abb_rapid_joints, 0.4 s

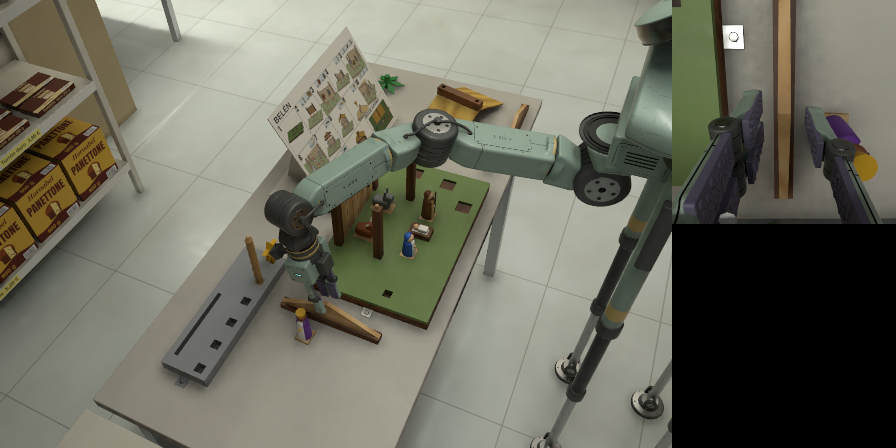R joints -13 102 -93 57 -67 98 71, 664 440 86, -21 0 -98, -1 100 0, 32. Torso joints 602. Base. Camera 247 1063 1142, 34 -58 -74, -89 -44 -7
MoveAbsJ [-12.9,102.0,-92.9,57.3,-66.9,97.9,71.1], vmax, fine, tool0;
g_MoveTo 32.1;
Set_torso [601.9];
Set_base [0.0,0.0,0.0];

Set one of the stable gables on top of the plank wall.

MoveAbsJ [-12.0,100.0,-93.8,60.0,-67.9,95.2,72.1], vmax, fine, tool0;
